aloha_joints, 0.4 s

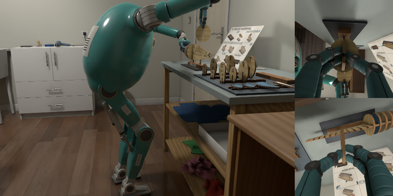R joints 125 58 -64 96 109 -103 4, 484 -96 1077, 4 7 -100, 40 91 8, 0, tips 0 -9 144, 12 9 146, -12 8 146. L joints 95 72 -82 78 -19 70 -10, 531 160 904, -20 -86 -47, 97 -23 1, 0, tips 0 9 145, 12 -8 146, -12 -8 146. Torso joints 401. Base. Camera -442 -1494 1017, 35 90 -24, 93 -37 -1
[1.657, 1.253, -1.435, 1.357, -0.329, 1.228, -0.169, 0.00, 0.000, 0.009, 0.145, 0.012, -0.008, 0.146, -0.012, -0.008, 0.146, 2.175, 1.017, -1.112, 1.682, 1.905, -1.790, 0.074, 0.00, 0.000, -0.009, 0.144, 0.012, 0.009, 0.146, -0.012, 0.008, 0.146, 0.401, 0.000, 0.000, 0.000]

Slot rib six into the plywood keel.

[1.656, 1.252, -1.436, 1.356, -0.329, 1.227, -0.170, 0.00, 0.000, -0.011, 0.134, 0.012, 0.008, 0.139, -0.012, 0.007, 0.139, 2.225, 0.761, -1.128, 1.498, 1.858, -1.778, -0.024, 0.00, 0.000, 0.012, 0.133, 0.012, -0.006, 0.139, -0.012, -0.007, 0.139, 0.401, 0.000, 0.000, 0.000]
